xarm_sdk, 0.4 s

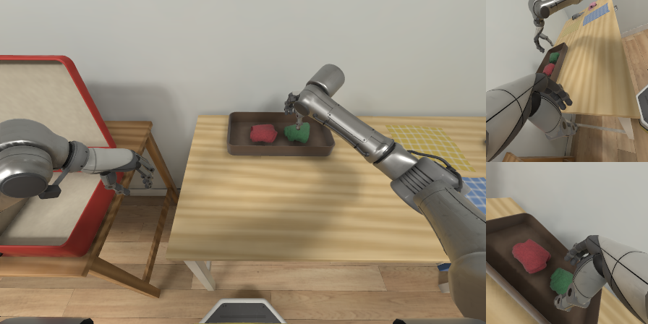R 762 -188 969, 0 0 -100, 98 19 0, 75, tips 11 5 134, 25 97 136, 7 97 135, -11 97 132. L 432 287 1003, 0 0 -100, -56 83 0, 36, tips 14 -24 135, 25 -77 136, 6 -77 135, -12 -77 131. Base. Head 0 50. Camera 132 2 1468, 64 0 -77, 0 -100 0
right.set_servo_cartesian([761.6, -188.2, 969.2, 180.0, 0.2, 101.0])
right.set_gripper_position(617)
right.move_thumb(11.2, 5.3, 133.8)
right.move_index(25.0, 96.7, 135.7)
right.move_middle(6.6, 96.9, 135.4)
right.move_ring(-11.2, 97.1, 131.6)
left.set_servo_cartesian([432.2, 287.0, 1003.0, 179.9, 0.0, -146.1])
left.set_gripper_position(297)
left.move_thumb(14.2, -24.3, 134.5)
left.move_index(25.1, -76.7, 135.7)
left.move_middle(6.4, -76.7, 135.3)
left.move_ring(-11.6, -77.5, 131.3)
base.move(0.0, 0.0, 0.0)
head.move(0.1, 50.1)

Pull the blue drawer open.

right.set_servo_cartesian([741.6, -222.5, 980.8, 180.4, -0.1, 103.4])
right.set_gripper_position(615)
right.move_thumb(10.9, 4.7, 133.8)
right.move_index(25.0, 96.4, 135.3)
right.move_middle(6.6, 96.8, 135.4)
right.move_ring(-11.1, 97.2, 131.6)
left.set_servo_cartesian([432.1, 286.8, 1003.2, 179.9, 0.1, -146.1])
left.move_thumb(14.0, -23.6, 133.8)
left.move_middle(6.3, -76.7, 135.2)
